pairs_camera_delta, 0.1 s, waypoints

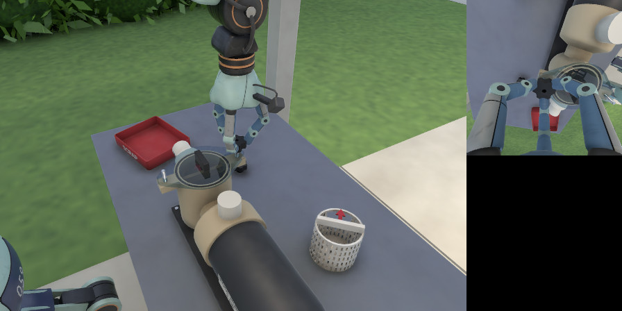R 8 -29 664, 1 78 63, -97 16 -19, 25, tips 0 -20 145, 18 11 144, -19 11 145. Base. Camera 1248, -2 -78 -63

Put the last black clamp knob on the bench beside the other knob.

position x=-1 y=-14 z=-12 rotation rx=+0.0 ry=+0.8 rz=+0.6 grip=-15 thumb thumb_x=+0 thumb_y=+19 thumb_z=-9 index index_x=-24 index_y=-12 index_z=-14 middle middle_x=+25 middle_y=-16 middle_z=-17 | base forward=+0 left=+0 turn_left=+0.0
